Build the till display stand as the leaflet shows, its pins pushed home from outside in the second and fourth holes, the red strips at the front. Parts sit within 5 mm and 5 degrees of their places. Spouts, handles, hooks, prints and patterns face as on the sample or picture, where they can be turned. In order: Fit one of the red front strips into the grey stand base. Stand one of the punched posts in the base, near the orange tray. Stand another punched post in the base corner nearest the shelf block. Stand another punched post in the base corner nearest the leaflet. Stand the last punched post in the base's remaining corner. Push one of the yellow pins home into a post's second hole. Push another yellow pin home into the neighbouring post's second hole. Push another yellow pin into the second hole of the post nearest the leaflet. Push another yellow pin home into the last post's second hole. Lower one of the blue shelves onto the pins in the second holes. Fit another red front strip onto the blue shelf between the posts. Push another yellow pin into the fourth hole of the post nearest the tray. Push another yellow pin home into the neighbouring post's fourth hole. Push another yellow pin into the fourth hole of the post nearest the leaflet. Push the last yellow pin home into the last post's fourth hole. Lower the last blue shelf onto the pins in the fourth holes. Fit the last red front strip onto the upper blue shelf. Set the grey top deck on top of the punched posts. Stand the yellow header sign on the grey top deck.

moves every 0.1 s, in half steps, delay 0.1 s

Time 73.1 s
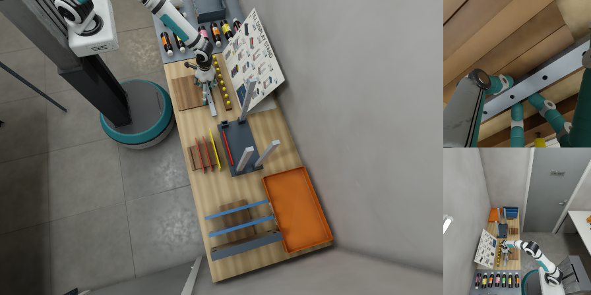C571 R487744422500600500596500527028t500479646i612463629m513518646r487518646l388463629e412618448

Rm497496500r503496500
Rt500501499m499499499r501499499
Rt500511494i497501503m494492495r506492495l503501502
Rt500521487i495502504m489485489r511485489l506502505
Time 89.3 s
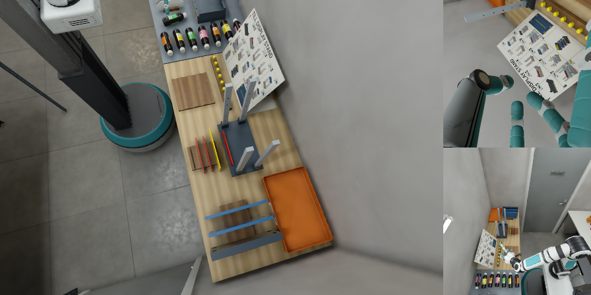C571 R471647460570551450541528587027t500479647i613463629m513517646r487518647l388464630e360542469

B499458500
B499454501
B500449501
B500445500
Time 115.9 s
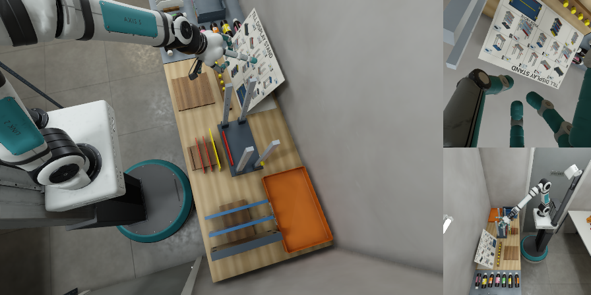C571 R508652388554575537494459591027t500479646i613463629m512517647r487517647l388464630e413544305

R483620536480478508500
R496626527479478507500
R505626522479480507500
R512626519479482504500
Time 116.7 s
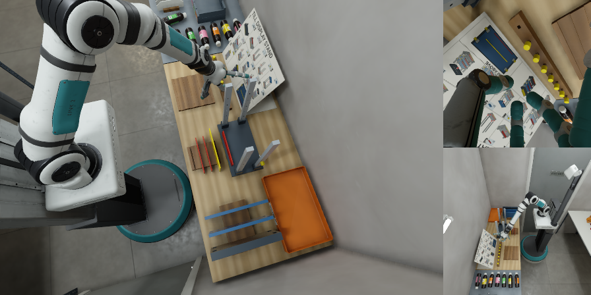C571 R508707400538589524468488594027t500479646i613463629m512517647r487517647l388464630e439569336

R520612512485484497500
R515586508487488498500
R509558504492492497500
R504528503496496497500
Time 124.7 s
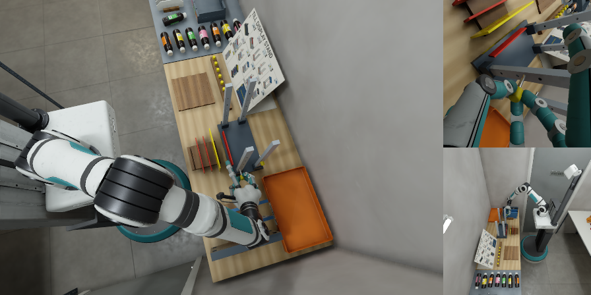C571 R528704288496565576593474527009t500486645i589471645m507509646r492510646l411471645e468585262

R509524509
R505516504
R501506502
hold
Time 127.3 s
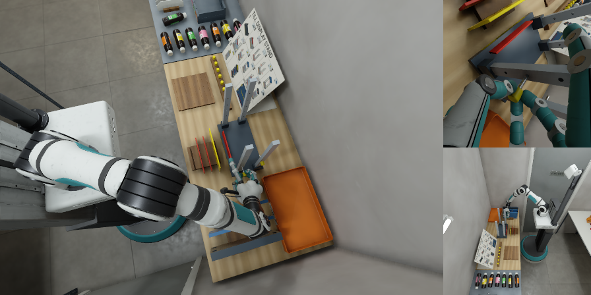C571 R531713293496565576593474527009t500486645i589471645m506509646r492510646l411471645e473592264

R495504512m491478485r514478482
hold
R497504506
hold
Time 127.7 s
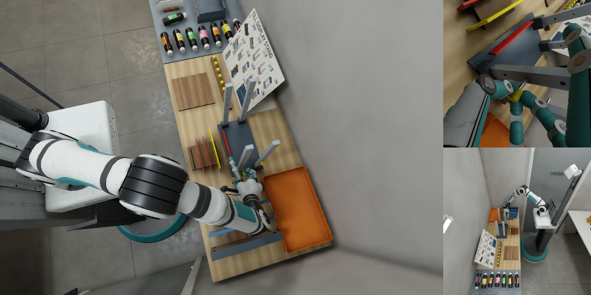C571 R531714295496565576593474527009t500486646i589471645m506509646r492510646l411471645e473592265

hold
R497504506
R494502510
R491502518
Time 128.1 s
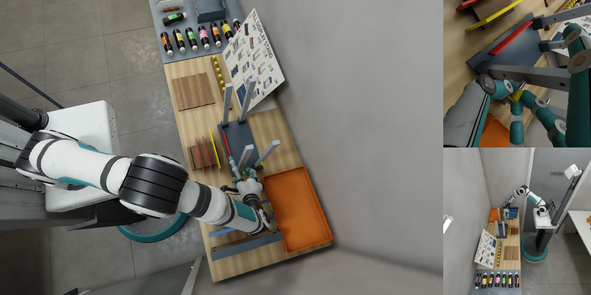C571 R531714295496565576593474527009t500486646i589471645m506509646r492510646l411471645e473592265

R490502523497500499500
R491502525496500500500
R491502523t499520487m492484490r510483487
Rt500507496m498494497r504494496
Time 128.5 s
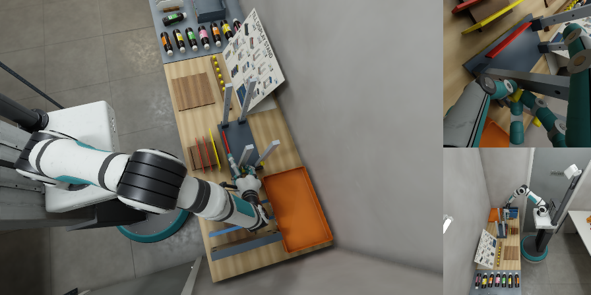C571 R530713299496567575593475527009t500486646i589471645m506509646r492510646l411471645e473590268

R496502505t500499500m501500500r500501500
R498504496m501501500r500501500
R498504488m501501500
R500504478497502499500t500500499m501501500r499501499
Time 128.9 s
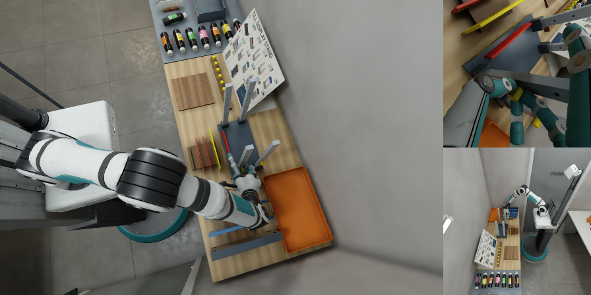C571 R530713298496567575593475527013t500484646i589471645m507511646r491511647l411471645e473590267

R502504470t500498500i502500499m501502500r498502500l498500499
R503502467t500498499m501501499r498502500
R501500472t500499500
Rt500501500i503499498r499501500l497499499
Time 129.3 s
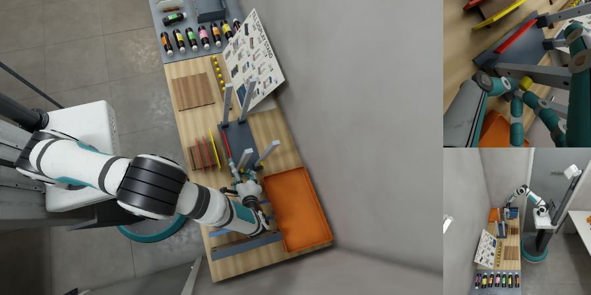C571 R531714292497567574593475527018t500482646i590471645m509513646r490513646l410471644e472591265

R498498496i511496493m502502501r499501500l488496494
Rt500500501i513496492l485495491
Rt500501501i519494486m499499501r503498500l482494487
Rt500504500m498497500r503497500
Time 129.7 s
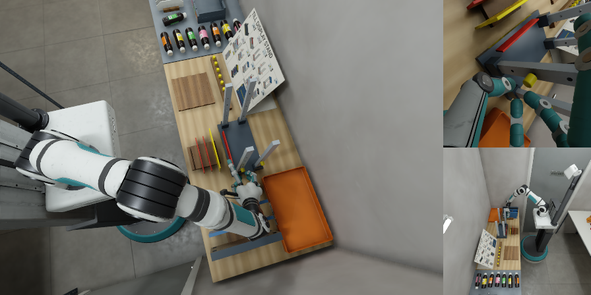C571 R531714291497567574593475527019t500483647i604466636m510514646r489514647l394466635e472592264

Rt500505500i509497493m497496500r503496500
Rt500505500m497496500r503496500
Rt500505500m497496500r503496500
Rt500505500m497496500r503496500
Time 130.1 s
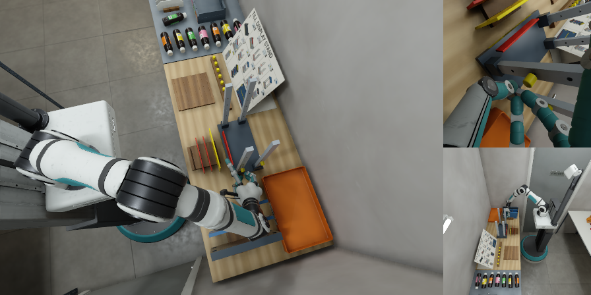C571 R531714291497567574593475527008t500489647i613463629m507510647r493510647l387464629e472592264

Rt500505500m497495500r504495500
Rt500505500m495494502r505494502
Rt500503498m495494500r505494500
R496500502t500512493i498501502m490489491r510489491l502500502
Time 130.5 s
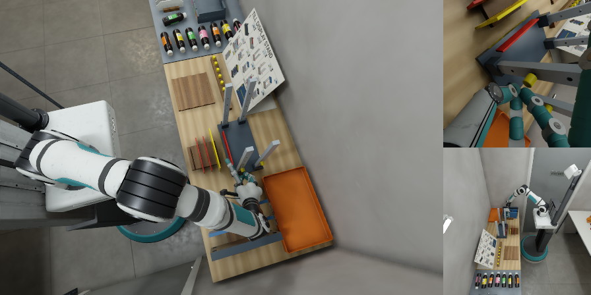C571 R531714291497567574593475527001t500494647i613463629m507507651r493507651l387464629e472592264

R497500506t500521485i495501504m484481483r517480483l505501504
R496498513t500516490i494502505m487487488r513486488l507502506
R494498519t500508496i494502505m491492494r509491494l506502505
R491498523t500501499i494502505m495497497r505497497l506502505
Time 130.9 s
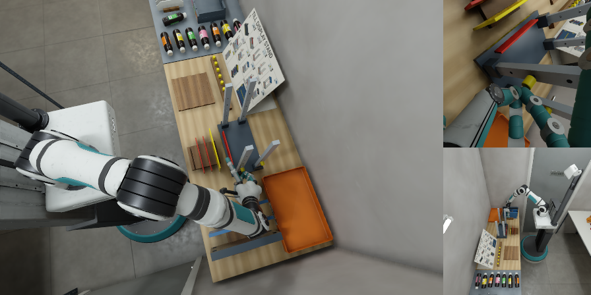C571 R530715293497567574593475526000t500497645i608465633m506505649r494504650l393465634e472592264

R488500529t500501499i494502505m496498498l506502505
R488500533t500501499i494502504m497498498
R489500531i498501502m498498498l500500499
Rr508497497l497499497
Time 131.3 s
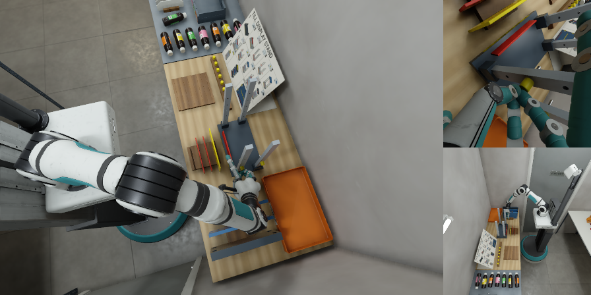C571 R530714295498568573593475526000t500494646i601467639m500505647r489504650l398467639e472590266

R493502508t500501498i502499499m504499500r506497497l496499497
R499502489t500497499i504498496m507503501r504500497l493498494
R501502481t500493500i508497493m509506501r499507499
R502498478t500492501m509506501r499510500l490497491
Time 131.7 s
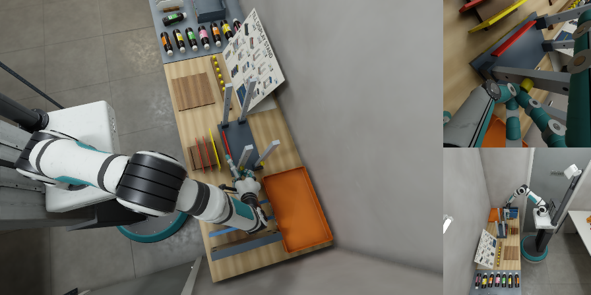C571 R530715294497568574593475527004t500490646i603466637m504507646r490504648l396466637e472591265

R502498483t500495501r500507499l490497491
Rr502503498
R499498498i503499497m501501500
Rt500501500m499500500l496499496
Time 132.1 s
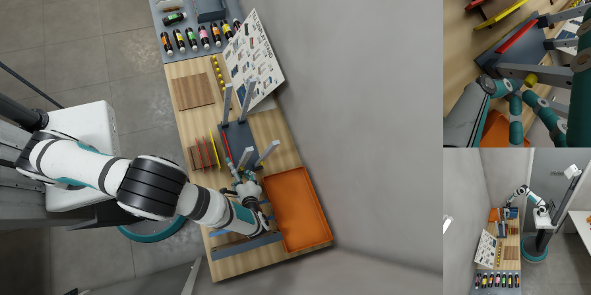C571 R530715292497567574593475527014t500485647i607465634m509512647r490511647l390465632e472592264

Rr501500500l496499496
R496490500502502499500t500496500m502503500r498504500
R496476500506504499500t500492500i504499496m504506500r496507500
R492454497512506498500t500493500
R489432497517510498500r498504500
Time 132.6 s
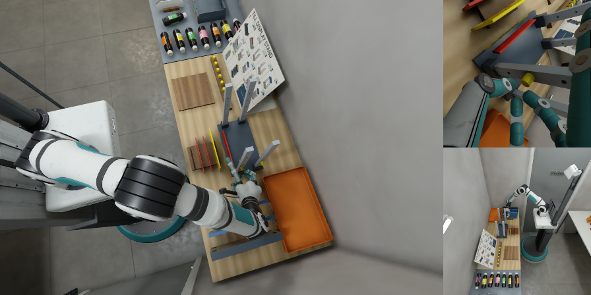C571 R530712292498566575593474525019t500482647i606466635m510514647r490514647l390465632e472590264

R487412493521512496500t500499500
R490398489523512492500
R495388487521510489500
R503382485516506483500
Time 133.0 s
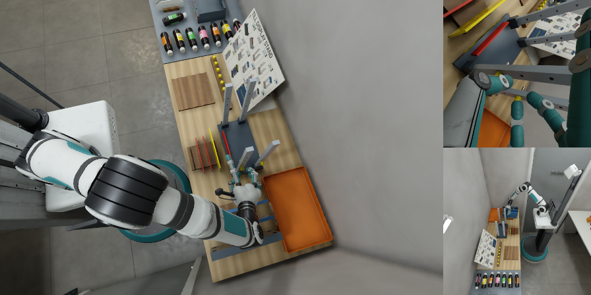C571 R529691290509553585594467511027t500478647i606466636m513517647r488517647l390465632e462577261

R514380488508500476500
R527382495500496470500
R539384509492492468500
R548388522485488463500
